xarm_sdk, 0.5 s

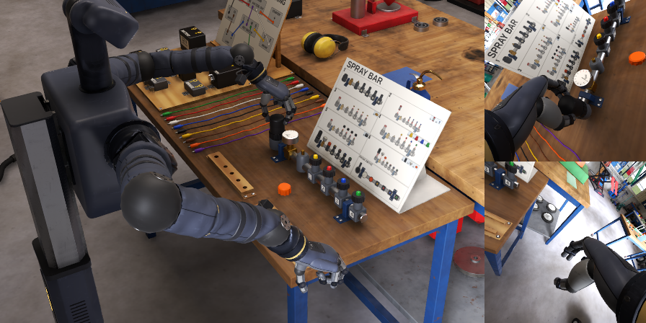R 338 -467 982, 1 1 -100, 98 -18 1, 48, tips 15 15 125, 24 78 125, 6 78 126, -10 40 66, -21 39 59. L 613 207 974, 0 1 -100, -77 63 1, 39, tips 15 -20 124, 24 -74 126, 6 -74 125, -10 -41 58, -22 -41 53. Base. Camera -232 -1348 1985, 35 76 -55, 89 -45 -5
right.set_servo_cartesian([337.5, -466.8, 981.6, 179.7, -0.4, 79.7])
right.set_gripper_position(424)
right.move_thumb(15.2, 15.3, 124.7)
right.move_index(23.7, 78.1, 125.4)
right.move_middle(6.4, 78.3, 125.6)
right.move_ring(-9.6, 40.3, 65.7)
right.move_little(-21.0, 39.4, 59.3)
left.set_servo_cartesian([612.9, 206.6, 974.5, 179.5, 0.4, -129.2])
left.set_gripper_position(344)
left.move_thumb(15.3, -20.2, 124.3)
left.move_index(24.1, -74.4, 125.5)
left.move_middle(6.2, -73.6, 125.1)
left.move_ring(-9.8, -40.7, 57.9)
left.move_little(-21.7, -40.6, 52.8)
base.move(0.0, 0.0, 0.0)

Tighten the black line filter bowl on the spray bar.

right.set_servo_cartesian([337.3, -467.2, 981.7, 179.7, -0.4, 79.7])
right.set_gripper_position(421)
right.move_thumb(14.9, 15.7, 124.9)
right.move_index(23.6, 77.4, 125.4)
right.move_ring(-9.7, 40.5, 65.7)
right.move_little(-20.7, 39.4, 59.3)
left.set_servo_cartesian([612.3, 206.3, 973.7, 179.8, 0.0, -185.1])
left.set_gripper_position(215)
left.move_thumb(16.5, -36.8, 120.8)
left.move_index(23.0, -65.2, 123.3)
left.move_middle(6.3, -66.1, 123.0)
left.move_ring(-9.9, -41.5, 56.7)
left.move_little(-21.7, -41.8, 50.5)
base.move(-0.1, 0.0, 0.0)
